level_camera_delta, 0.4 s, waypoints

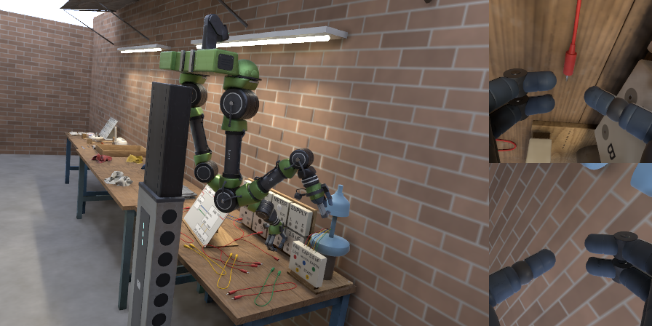R 375 388 1331, 64 66 40, 4 -55 83, 25, tips 0 -22 130, 12 20 131, -12 20 131. L 268 754 1744, 18 98 -8, 76 -9 64, 24, tips 0 20 130, 12 -20 130, -12 -20 130. Base. Camera 808, 2 19 98, 99 -13 0

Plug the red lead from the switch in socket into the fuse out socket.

R501500501500500500501t500500500i500500500m500500500 L502538503487471503501t500502501i500499500m500500500 B500500500
